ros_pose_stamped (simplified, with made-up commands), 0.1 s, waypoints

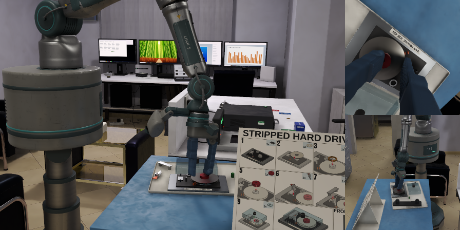R 379 -455 52, -13 -17 -98, -99 3 12, 33. Base. Camera -5 -1391 450, 31 92 -22, 95 -32 1
pose: {position: {x: 0.3788, y: -0.4546, z: 0.0519}, orientation: {x: 0.696, y: -0.711, z: 0.015, w: 0.105}}
gripper: {position: 0.0335}
base: {forward: 0.0000, left: 0.0000, turn_left: 0.000}

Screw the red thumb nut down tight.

pose: {position: {x: 0.3870, y: -0.4638, z: 0.0550}, orientation: {x: 0.691, y: -0.715, z: 0.011, w: 0.109}}
gripper: {position: 0.0340}
